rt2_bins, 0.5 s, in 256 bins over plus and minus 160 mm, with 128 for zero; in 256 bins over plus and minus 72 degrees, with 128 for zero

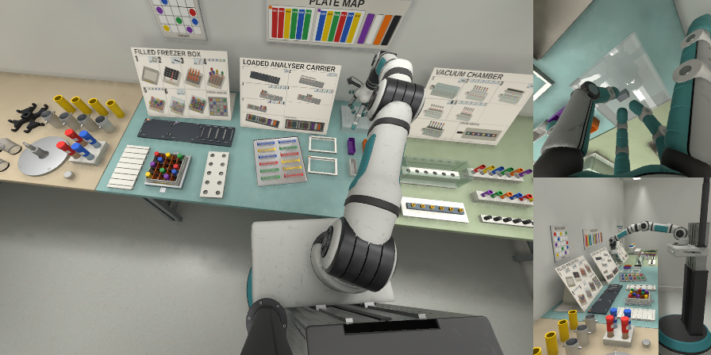R 729 -287 74, 0 0 -100, -17 -99 0, 24, tips 0 -21 146, 112 -36 130, 11 16 147, -12 16 146, -110 -35 132. Base. Camera 7 182 856, 45 -2 -89, -5 -100 0

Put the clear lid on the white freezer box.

0 126 125 111 128 128 128 241 128 134 128 128 128 128 124 122 128 132 122 128 128 128 128 128 128 128
